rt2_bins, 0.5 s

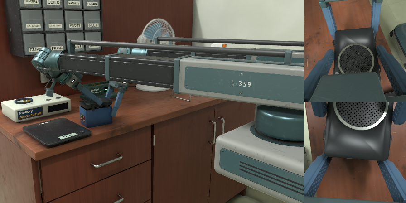R 753 157 842, 7 37 -93, 98 -19 0, 78. L 764 214 898, -14 -71 -69, -98 19 1, 77. Camera -201 817 1198, 70 -66 -27, -68 -73 0

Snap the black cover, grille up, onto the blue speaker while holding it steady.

0 128 128 128 128 128 128 36 128 127 123 136 126 128 45
